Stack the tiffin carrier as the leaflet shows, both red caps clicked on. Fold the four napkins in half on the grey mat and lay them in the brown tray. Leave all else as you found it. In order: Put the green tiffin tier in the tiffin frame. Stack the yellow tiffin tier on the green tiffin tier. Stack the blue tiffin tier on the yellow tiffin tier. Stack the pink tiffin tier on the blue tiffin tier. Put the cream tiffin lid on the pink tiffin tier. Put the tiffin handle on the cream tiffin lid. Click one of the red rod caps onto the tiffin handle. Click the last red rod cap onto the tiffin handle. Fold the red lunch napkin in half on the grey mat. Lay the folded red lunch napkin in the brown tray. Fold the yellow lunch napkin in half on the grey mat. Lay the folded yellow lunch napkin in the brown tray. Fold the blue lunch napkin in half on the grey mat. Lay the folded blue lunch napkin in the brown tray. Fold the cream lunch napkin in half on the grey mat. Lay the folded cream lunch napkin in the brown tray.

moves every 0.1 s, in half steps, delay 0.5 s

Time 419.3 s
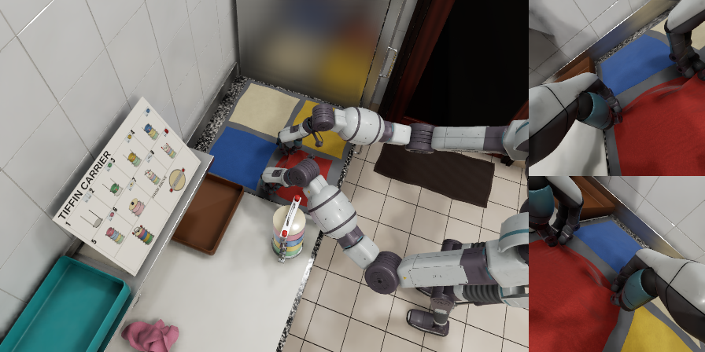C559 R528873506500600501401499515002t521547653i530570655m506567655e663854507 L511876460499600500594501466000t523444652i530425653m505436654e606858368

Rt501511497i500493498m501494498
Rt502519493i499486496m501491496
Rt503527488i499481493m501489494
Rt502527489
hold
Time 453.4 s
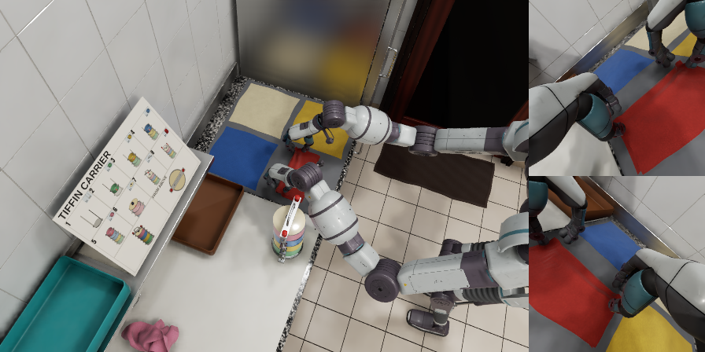C559 R537868506499600500401499515028t522533653i530582654m506582654e668859508 L518871460499600501580501440028t522467653i530418654m506418654e605858361

R492526506500496500500 L494526506499480502500
R492524506500496500500 L494524506500480500500
R495514502 L496514505
L499506502
R500500500 L501502498499498502500
L501500498
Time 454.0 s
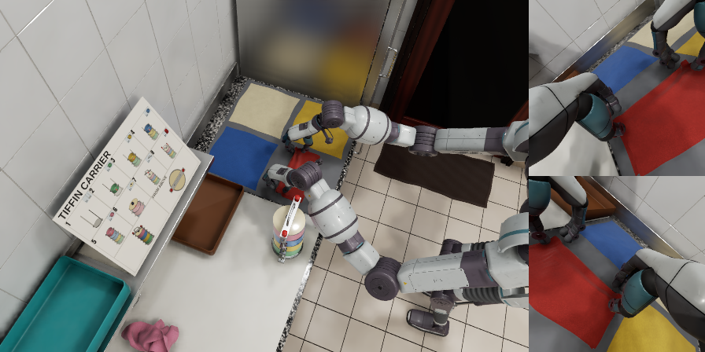C559 R537871507500600500401500513028t522533653i530582654m506582654e668859508 L517873460499600500584500445028t522467653i530418654m506418654e605858362

hold
hold
R500502500 L500502500
R500504500 L500504500
R500506500 L500506500
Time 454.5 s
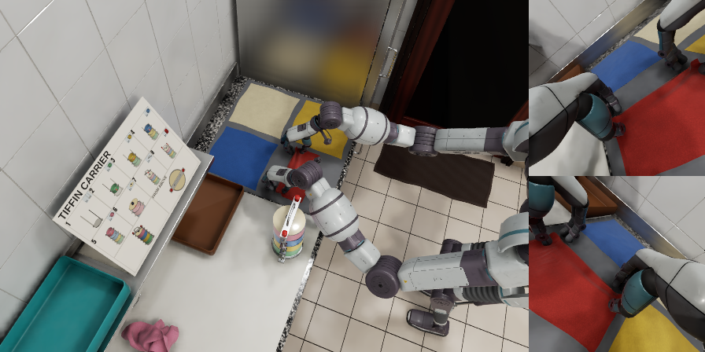C559 R536873507500600500401500512028t522533653i530582654m506582654e668859507 L516876461499600500588500452028t522466653i530418654m506418654e607859364

R500508500 L500508500
R500508500
R500508500
hold
hold
R500508500t500503500i500497500m500497500 Lt500497500i500503500m500503500
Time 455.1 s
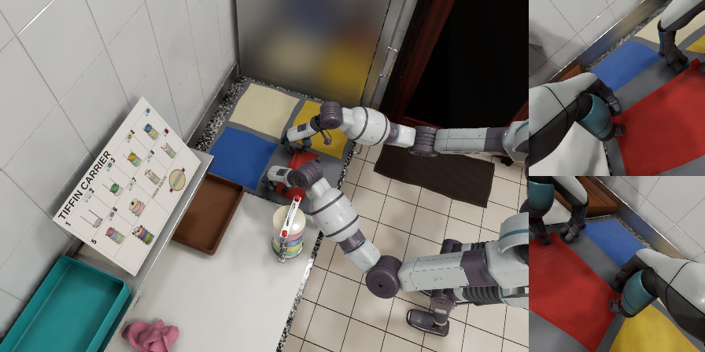C559 R536874507500600500401500512028t522534653i530582654m506582654e668859507 L516876461499600500588501452028t522466653i530418654m506418654e607859364

Rt500504500i500496500m500496500 L500506500t500495500i500504500m500505500
R502508501i500496500 L503506499i500505500
Rt500504500i500496500m500496500 Lt500495500i500505500m500505500
R502508501t500504500i500496500m500496500 L500508500t500495500i500505500m500505500
Rt500504500i500496500m500496500 L500508500t500495500i500505500m500505500
R502508501t500504500i500495500m500496500 L501508498t500494500i500505500m500505500
Rt500504500i500495500m500496500 Lt500499500i500505500m500505500
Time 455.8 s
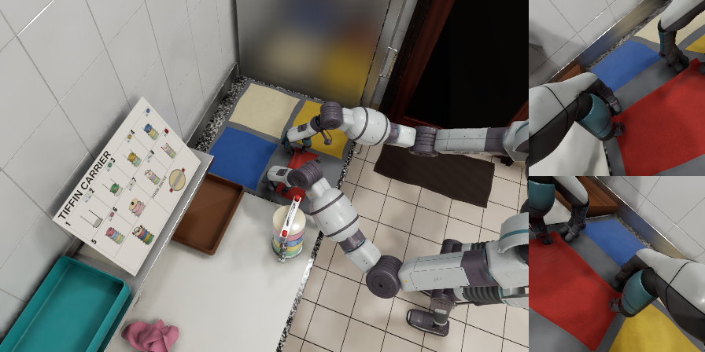C559 R536874507500600500401500512024t521535653i530580654m506580654e668859507 L517876461500600500588500452025t521465653i530420655m506420654e607859364

Rt500505500i500495500m500496500 L498508499i500505500m500505500
Rt500505500i500495500m500496500 Li500506500m500505500
Rt500501500i500495500m500496500 Li500506500m500505500
Ri500495500m500496500 Li500507500m500505500
R497508501i500494500m500496500 Li500502499m500506500
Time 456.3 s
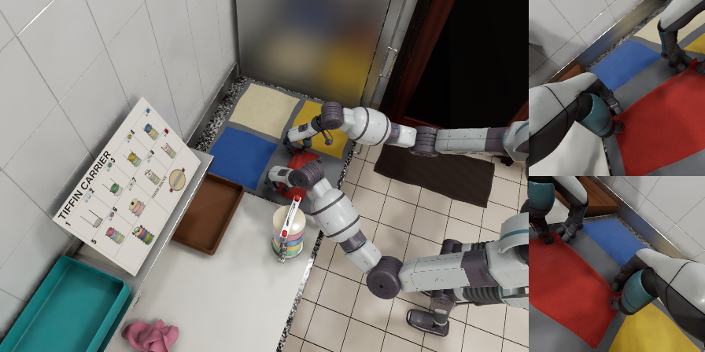C559 R537874507500600500401500512015t521539653i530574655m506575654e669860507 L518876461499600500588500452013t521460654i530427655m506427655e607860364

Ri500494499m500496500 Lt501493499i500506498m500502499
Rm500496500 Lt502483496i499511496m501504498
R500506500m500495500 Lt502476492i499516494m501506496
Rt500503499m500498500 Lt502476491i499517493m501508496
Rt501511498i499496499m500499499
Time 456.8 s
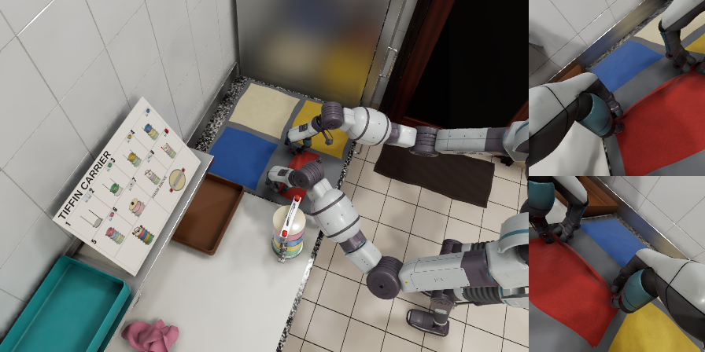C559 R537873507500600500401500512007t521541654i530566655m506568654e669860508 L517876461499600500588501452007t521461654i530433656m505434655e607860364

R497506501t502520494i499490496m500496497
Rt503525491i499486494m500494496
Rt502522492i499486494m501493497
hold
hold
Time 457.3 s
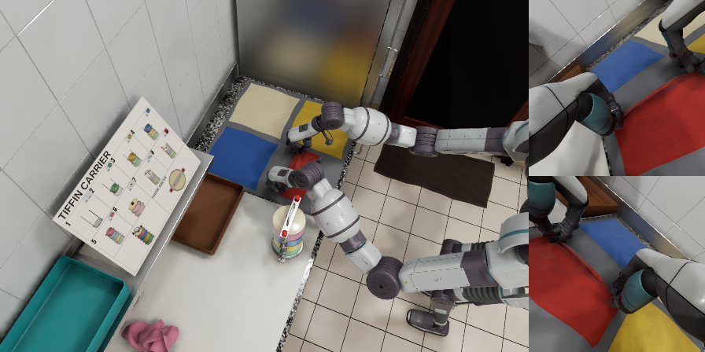C559 R537873507500600500401500512000t521541653i530561654m506563655e669860508 L517876461499600500588501452000t521454653i530436655m506437654e607860364

hold
R502500501 L503504499
R504496499t503521492 L504500499
R507488498m500494497 L509492499500502500500m500506497
R508480496501500503500 L511484498
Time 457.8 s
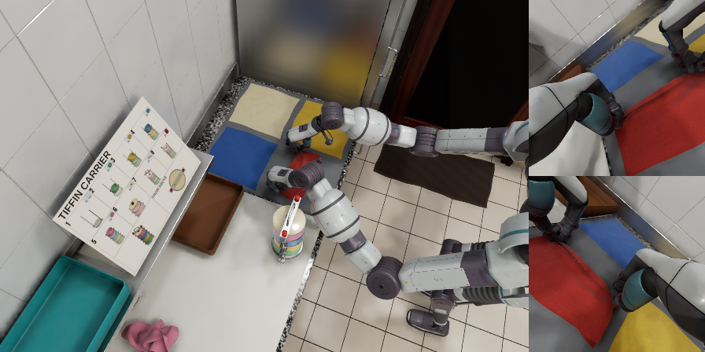C559 R537874507500600500401500512000t521548652i529559654m506561653e669860508 L517876460499600500588501452000t521453652i530436655m506438654e607860364

R510474495 L514476497501500503500
R513472494501500503500 L514474497
R512474496501500503500 L513476498m501505497
R511478498 L510480497502502501500
R507484498502500501500 L507484498
R504488499 L505490498
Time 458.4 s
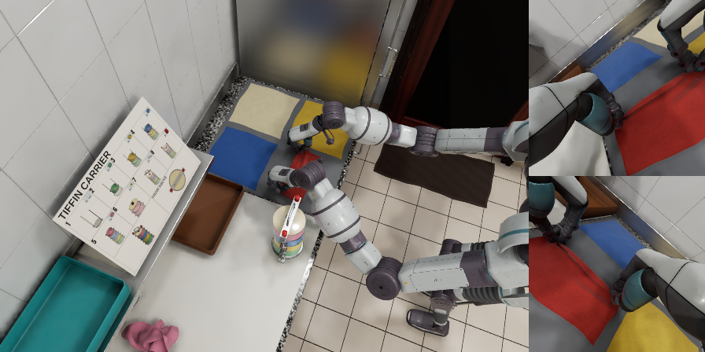C559 R538872507499600500401499512000t520547652i529559654m506561653e670860508 L519874460499600500587501451000t521452652i530437655m505439653e608860363

L504494499i498517493
L502498501
hold
hold
hold
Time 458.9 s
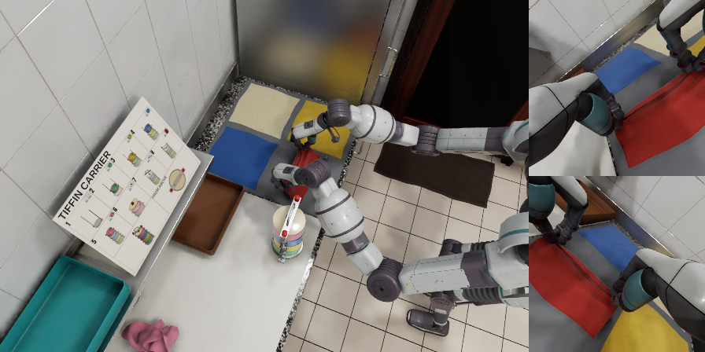C559 R541866506497600501401497512000t520547652i529559654m506561653e671860509 L522869460497600501587503451000t521452652i530437655m506439653e608860362

hold
R505490498499500502500 L505490498499500502500
R512478496 L510480495
R519462494501500503500 L519464494501500503500
R525452490501500503500 L524452492501500503500
R532440488501500503500 L532438488501498504500m501506497
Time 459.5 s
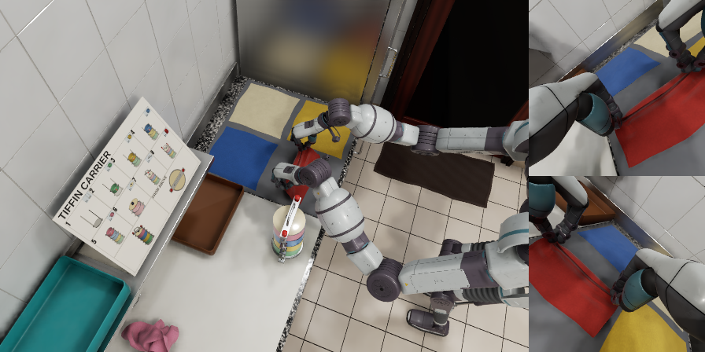C559 R541865506497600502401497512000t520547652i529559654m506561653e671860509 L522868460498600501587503451000t519452652i526437655m506439653e608860362

R534432489501500503500 L534432487501498504500
R533426491501500503500 L532428488501500503500
R529426491501500503500 L527426490501502503500
R520424492501498503500 L520424492499504502500
R510422495502496501500 L512424496499506502500
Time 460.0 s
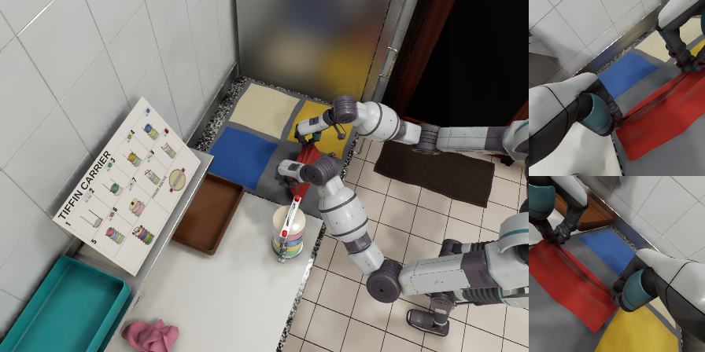C559 R545857504495600502401495512000t520547652i529559654m506561653e672860511 L526860458495600502587505451000t519452652i526437655m506439653e607860361

R501420498500494500500 L501420498500510500500e465456509
R493420502500494500500 L494420500498512499500
R489420502500494500500 L489418500498512499500
R484420503501494498500 L486420503498512499500
R479422505501494498500 L479424505498514499500
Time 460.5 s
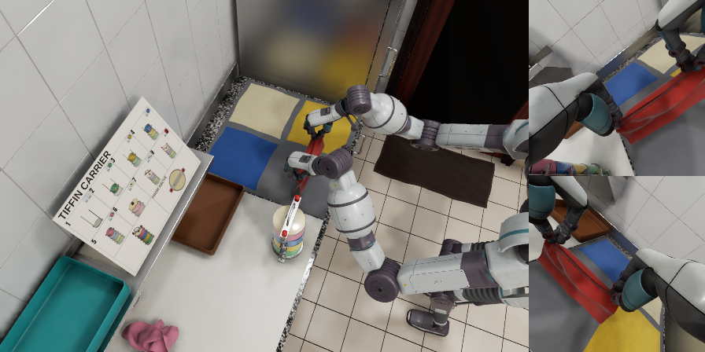C559 R552838502491600503401491511000t520547652i529559654m506561653e671857514 L533841456492600503586509450000t519452652i526437655m506439653e605857361

R472426507500494500500 L472426507500514500500
R463430508500494500500 L463430508500514500500
R455434512 L456434510499512502500
R448438513500496500500 L449438512499512502500
R446446515500494500500 L446444515499512502500
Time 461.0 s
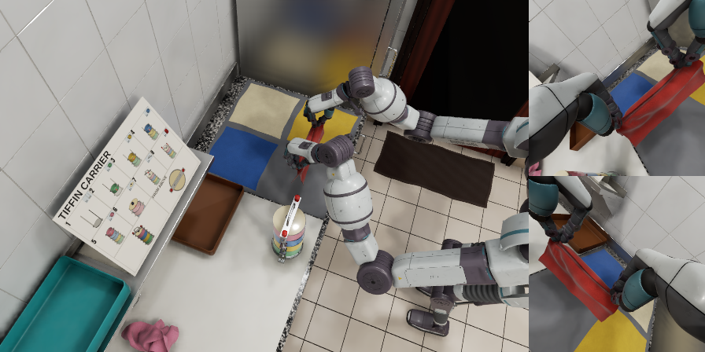C559 R550818502492600503401492506000t520547652i529559654m506561653e662846516 L530820456492600503581508442000t519452652i526437655m506439653e596845364

R448450513502494501500 L448450513500512500500
R455456512501496503500 L455458512500512500500
R467468509501496503500 L465468509499508502500
R476478506 L476476506499506502500
R488488504 L488486504
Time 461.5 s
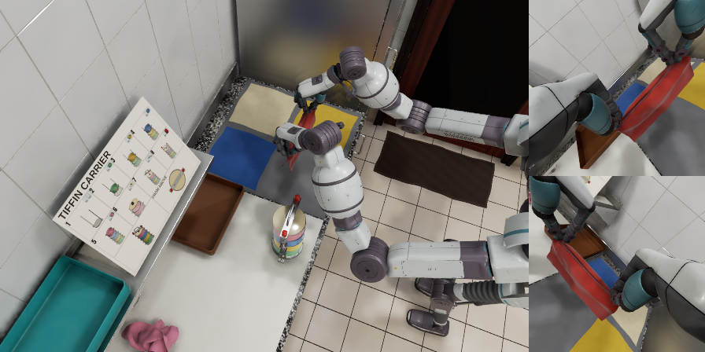C559 R540801505492600503400492502000t520547652i529559654m506561653e650830516 L520804459492600503574508433000t519452652i526437655m506439654e588830370

L496496501
hold
hold
hold
hold
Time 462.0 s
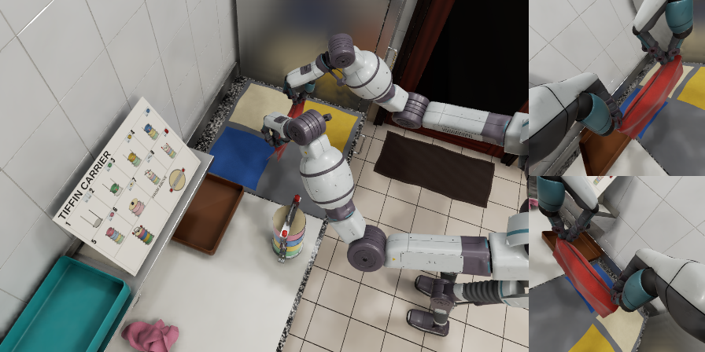C559 R530792507492600503400492498000t520547652i529559654m506561653e642818514 L511795461493600503568507427000t519452652i526437655m506439654e583818374

hold
hold
hold
hold
hold
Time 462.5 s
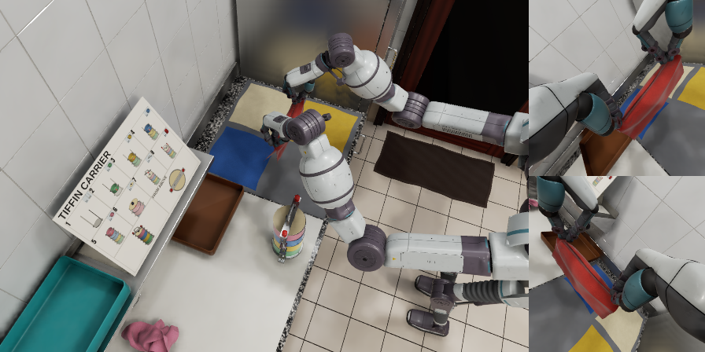C559 R530792507491600503400492498000t520547652i529559654m506561653e642817514 L510795461492600503568508427000t519452652i526437655m506439654e583817374

hold
B500502500
B501506500
B502510500
B503515500
B504519500
B505523500
B506526501
B506529501
B506532500
B507535500
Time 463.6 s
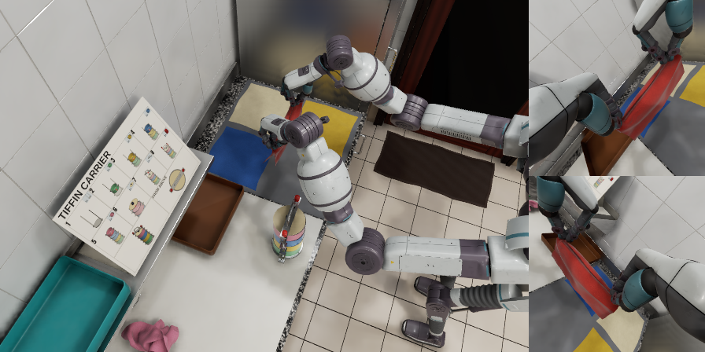C559 R528792504491600503400491498000t520547652i529559654m506561653e640817511 L508795458492600503568508427000t519452652i526437655m506439654e581817371

B508537500
B508539501
B508540501
B508541501
B508541500
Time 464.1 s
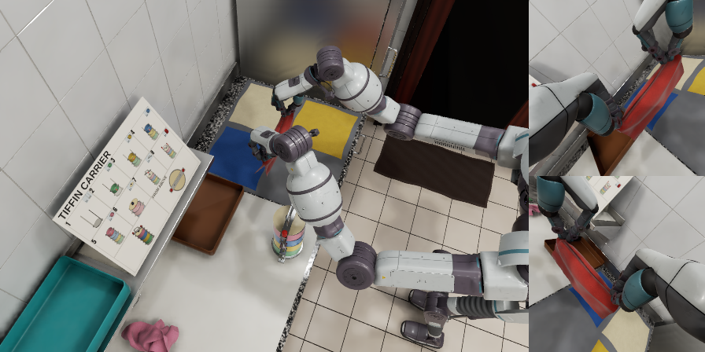C559 R519792491491600503400492498000t520547652i529559654m506561653e632817500 L500795445492600503568507427000t519452652i526437655m506439654e573817360

R500500500 B508541500
B508541500
B508539501
B508538500
B507535500
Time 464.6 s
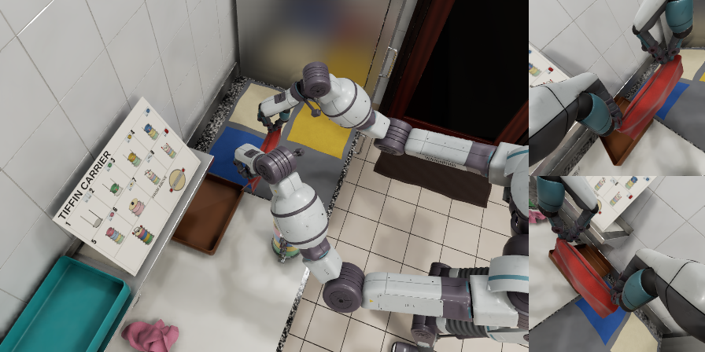C559 R507792474491600503400492498000t520547652i529559654m506561653e620817483 L488795428492600503568508427000t519452652i526437655m506439654e562817343

B507533500
B506530501
B506527501
B505524500
B504520500
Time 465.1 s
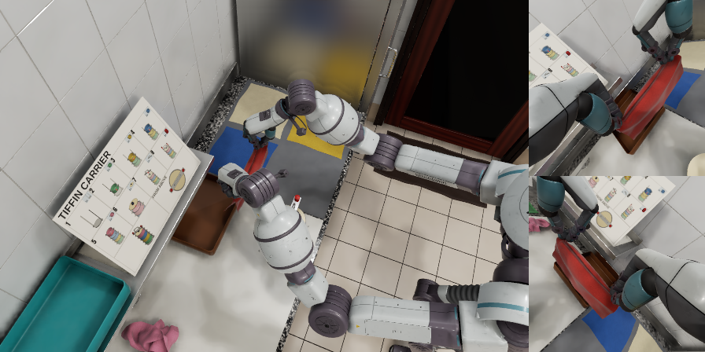C559 R495792457492600503400492497000t520547652i529559654m506561653e609817466 L476795411492600503568508427000t519452652i526437655m506439654e550817326

B503516500
B502511500
B501507500
hold
hold
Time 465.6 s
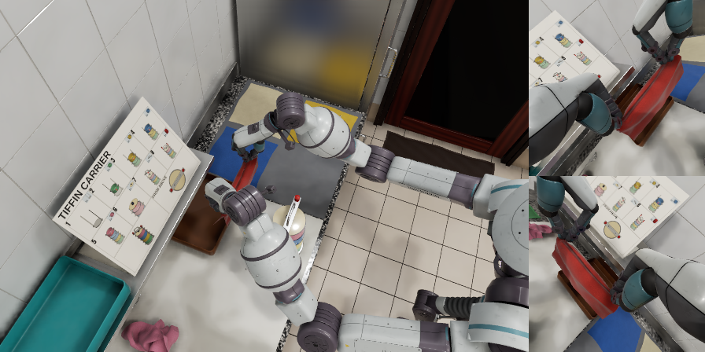C559 R487792444492600503400492497000t520547652i529559654m506561653e600817453 L468795398492600503568508428000t519452652i526437655m506439654e542817313

hold
hold
hold
hold
R500510500 L500510500
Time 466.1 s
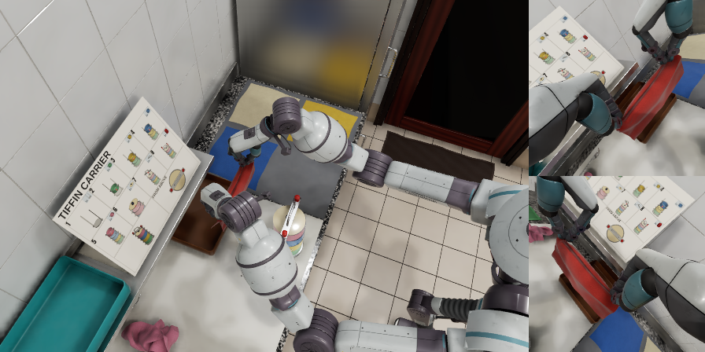C559 R485792441492600503400492497000t520547652i529559654m506561653e597817449 L466795395492600503568508428000t519452652i526437655m506439654e539817309

R502522501 L502522501
R504538501 L502538501
R504548501499500497500 L501548503499500497500
R504560501 L501560503
R502566501499500497500 L503566503499502497500
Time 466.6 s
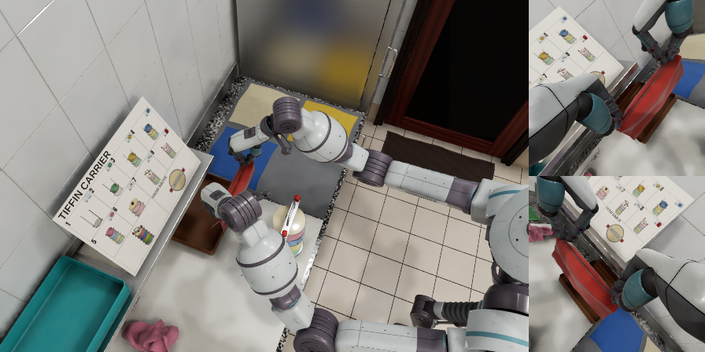C559 R485792441491600503400492497000t520547652i529559654m506561653e597817449 L466795395492600503569508428000t519452652i526437655m506439654e539817309

R504572501499500497500 L504572501
R504572501499502496500 L504572501
R506572502 L504572501499500497500
R504572499499500497500 L504572501
R504570501 L501570503
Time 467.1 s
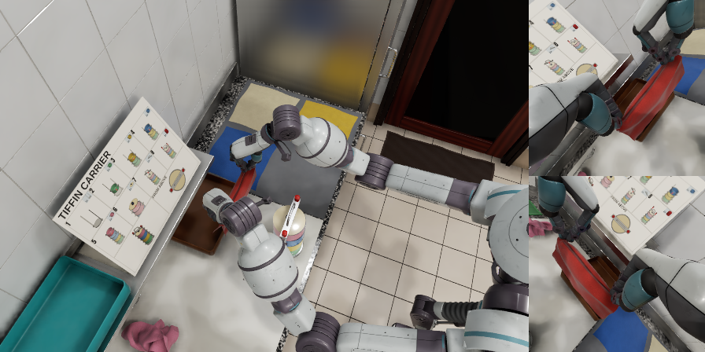C559 R486803441493600503400493497000t520547652i529559654m506561653e600823449 L466806395493600502569506428000t519452652i526437655m506439654e541823307

R502570501 L502572501501500498500
R502572501501500498500 L500570500
R500572500 L498570499499500497500
R495572502499500497500 L493570502
R487568506500500500500 L487568506500500500500
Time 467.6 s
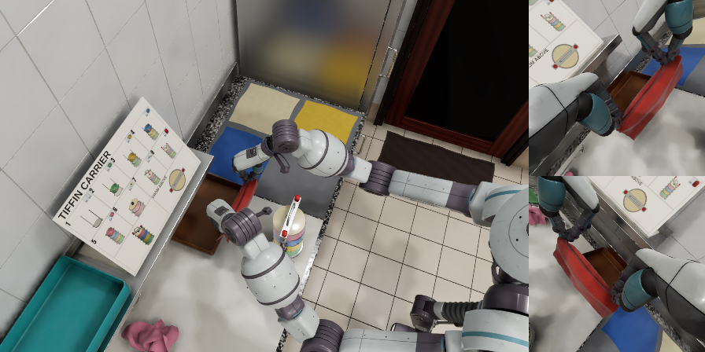C559 R487821441495600502400495498000t520547652i529559654m506561653e606834448 L467824396495600502568505427000t519452652i526437655m506439654e545834304

R474558512504500508500 L474558514504500508500t505479493
R460544517507500517500 L459544519507500517500
R450534520509500522500 L450532522509500522500
R445528523510500525500 L445528523511500523500
R443526524510500525500 L443524524512500526500i502518493
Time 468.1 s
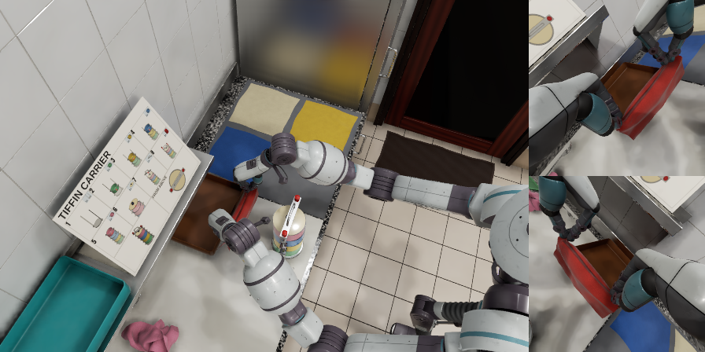C559 R487839442497600501400497498000t520547652i529559654m506561653e611843447 L467842396496600501568503427000t519452652i526437655m506439654e550842302

R442526526510500525500 L443526524512500526500
R443530524509500522500 L443528524509500522500t505479492m500507497
R445532523508500518500 L444530525507500517500t505478492
R450532520507500515500e495492502 L450530522507500515500m501507497
R457528519505502515500e498486516 L457528519505500515500
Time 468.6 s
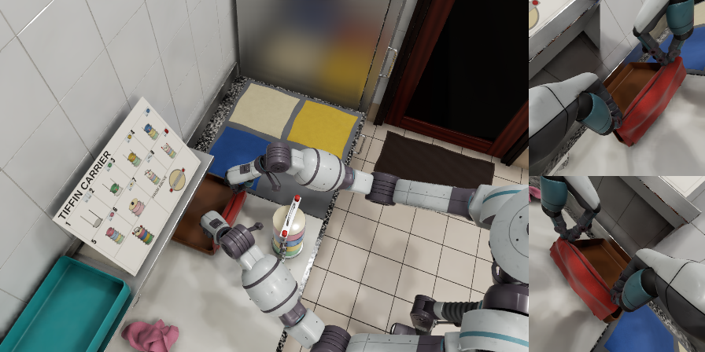C559 R475849447482598508402482497000t520547652i529559654m506561653e613847444 L455852401482598508567518428000t519452652i526437655m506439654e553847302

R469522516504502512500e500488513 L466522513504500512500t505476491m501507496
R477512511503500510500 L477512511503500510500
L488506504
R497504501
L500500500502500501500
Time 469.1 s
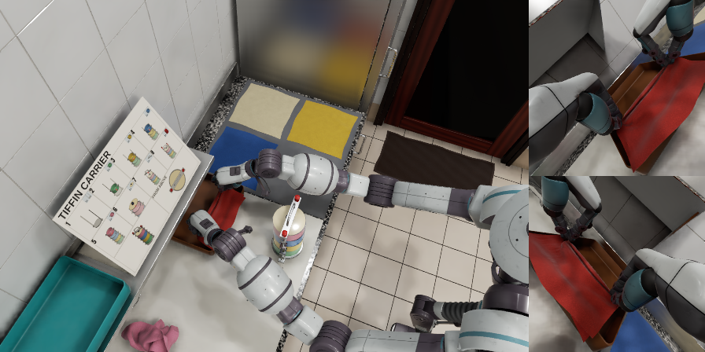C559 R460857453467594514405468495000t520547652i529559654m506561653e611847442 L441860407467593514563533429000t518453653i526439654m506440654e554847306

R500500500
hold
hold
R495502502 L493502502
R488506504502500501500 L488506504
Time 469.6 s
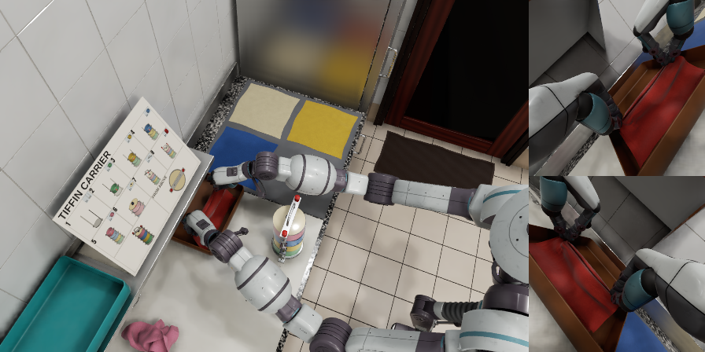C559 R456860455463592516407463495000t520547652i529559654m506561653e611846443 L437862409463591515561537430000t518453653i526440654m505440654e554847308

R480512508 L480512510
R474518512501500503500 L474518512501498503500
R469520516 L467522514
R466524518501500503500 L465524515501500503500
R462524516501500503500 L464522519501500503500
R463524514 L464526517501500503500
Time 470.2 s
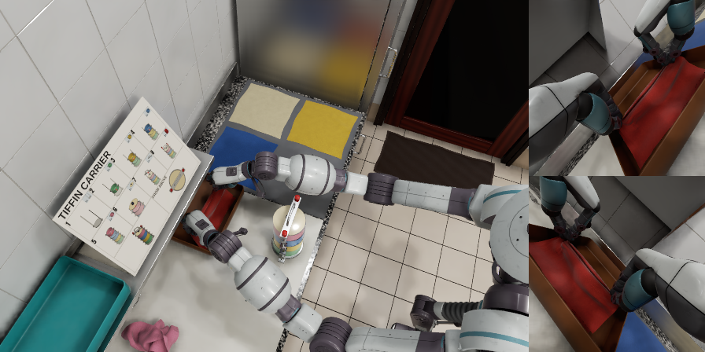C559 R455860455462591516407463495000t520547652i529559654m506561653e610845443 L436862409462591516561537430000t518453653i526440654m505440654e554846309

R467522516501500503500 L467524516
R472518513 L470520513501500503500
R480514510501500503500 L480514510
R485508507 L485510505
R492506504 L492504504
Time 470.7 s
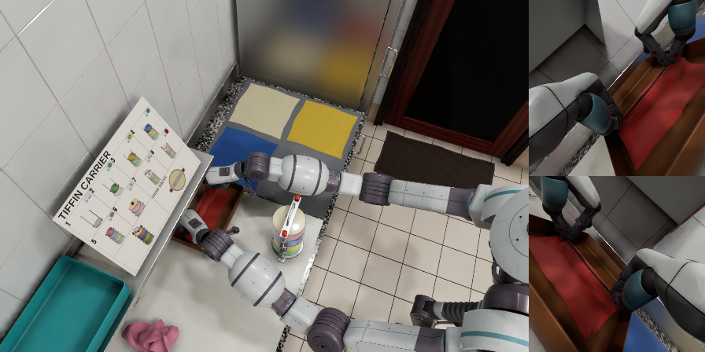C559 R447865459461591516408461495000t520547652i529559654m506561653e604840440 L428868413461591517560539430000t518453653i526440654m505440654e552840315

hold
hold
hold
Rt503518493i500489495m500497498 Lt505480492i503513494m501504497
Rt502506497i501502499m500507500 Lt504493497i503501499m500494500
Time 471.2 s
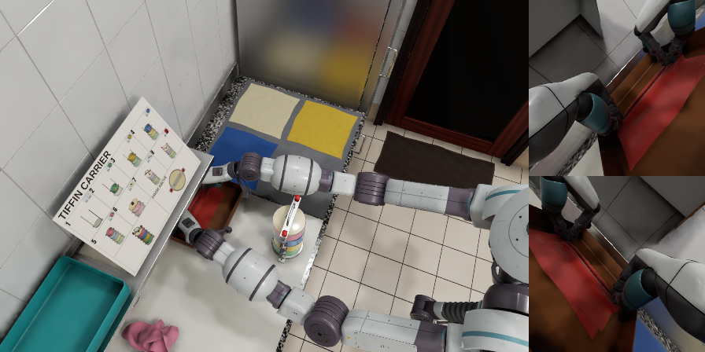C559 R440870462460590517408460494000t520547652i529559654m506561653e598833436 L421872416460590517560540431000t518453653i526440654m505440654e550833322

Rt501492500i501516502m500518501 Lt503508500i502483502m500486500
Rt501486501i500519501m500518501 Lt502514501i500478502m500480501
Rt501485502m500516501
Ri500511500m500508501 Li500489500m500490501
Rm500503501
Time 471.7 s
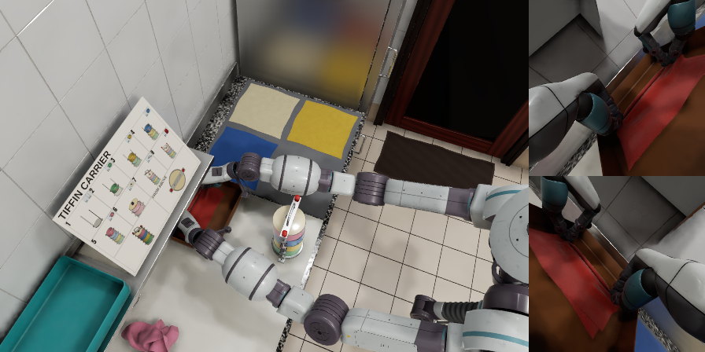C559 R440870462460590517409460494000t520548652i529559654m506561653e597833436 L421873416460590517560540431000t519453653i529442653m506439654e549832323

Rt500498501
Rt500498501
hold
hold
hold
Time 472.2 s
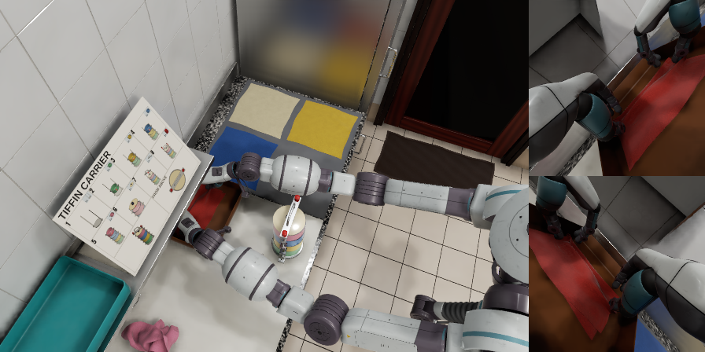C559 R440870462460590517409460494026t521535653i530580655m506582654e597833436 L421873416460590517560540431026t521466653i530419655m506418655e549832323

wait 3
Rt501500500
R503496499 L503494499
R505486498 L505484498
R515472495 L513472494
R523458489 L524460492
R538456484501502498500 L538456484498500499500
R548454479499502496500 L550454478497500497500
R559458472496500492500 L560458475496500492500
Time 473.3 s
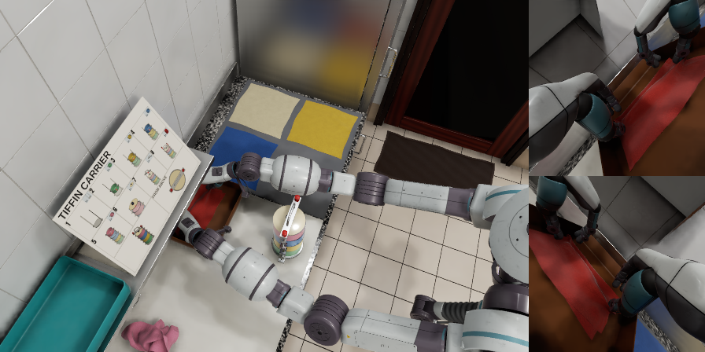C559 R440869462460590517408460494029t522533654i530582655m506582655e598833436 L421872416460590517560540431028t521467653i529418655m506418655e549833323

R561458473496500492500 L563460472497500490500
R561460473494500492500 L563460474496500492500
R563460474494500492500 L563462472496500492500
R561458473495498490500 L563458474495500490500
R560456475496498488500 L560456475494500487500
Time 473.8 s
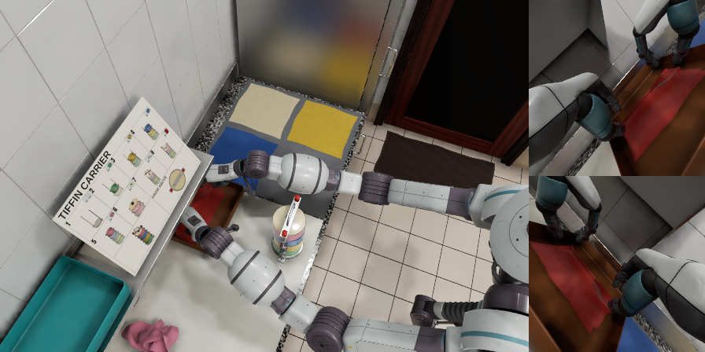C559 R449859458461591518408461495029t522533654i530582655m506582655e604839440 L430862412461591516560539430028t521467653i529418655m506418655e551840315

R556452475493500483500t499500500 L557452476493500483500e489492477
R554450475492500480500 L556452475492500480500
R551446476491500478500e493472521 L553448476491502478500
R550444478489500477500 L550446478489502477500
R545440480489500477500 L547440481489500477500
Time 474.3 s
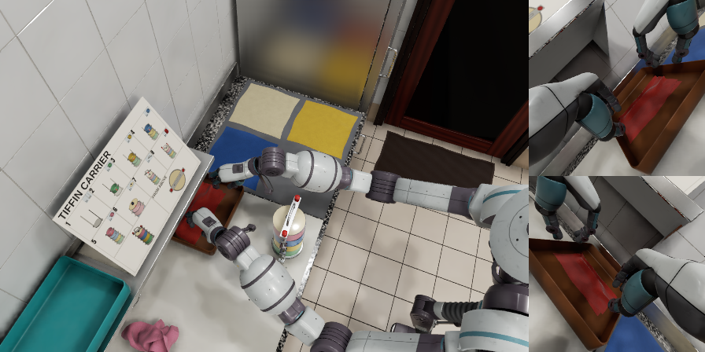C559 R465849451467593514405468496029t522533654i530582655m506582655e613846446 L446851406467593513563532429028t521467653i529418655m506418655e554848305

R538434482490500480500 L541436485490500480500
R528428487493500485500 L530428487493500483500
R519422490 L522424493
R510420495498498495500 L512420496
R503418497 L506420500
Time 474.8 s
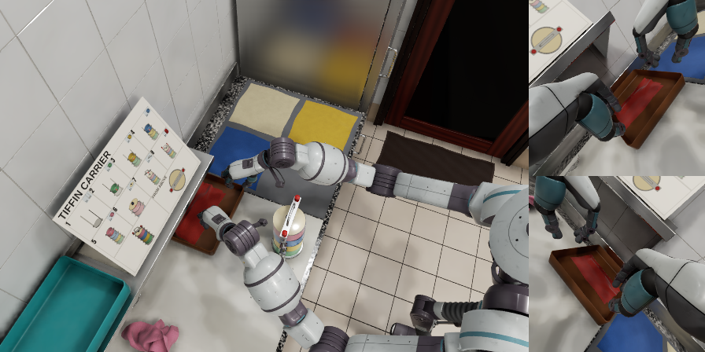C559 R479836445483598508401483498029t521533654i530582655m506582655e614843450 L460839399482598507567517428028t521467653i529418655m506418655e551844301

R500418500 L502418501
R500420500 L500420500
R500422500 L501424498
R501430498 L501432498
R501444498 L503444499
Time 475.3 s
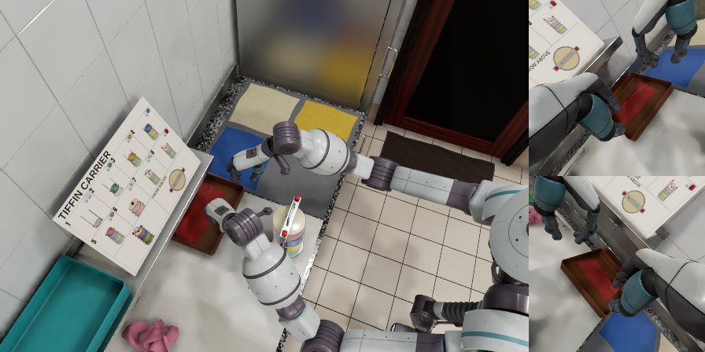C559 R486818442492600504400492498029t521533654i530582655m506582655e608833452 L466820397491600504568509427028t521467653i529418655m506418655e546835304

R500460500 L500458500
R500474500 L499476502
L499490502
hold
L500500500
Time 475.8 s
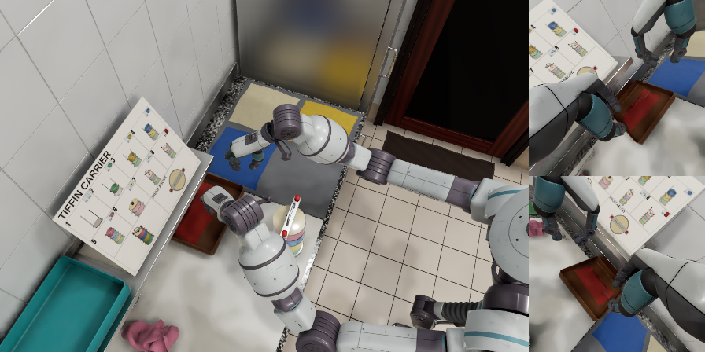C559 R486799442492600503400492498029t521533654i530582655m506582655e601821453 L467801397492600504568508427028t521467653i529418655m506418655e541823308

hold
hold
B497496496
B491489488
B484482479
B478475471
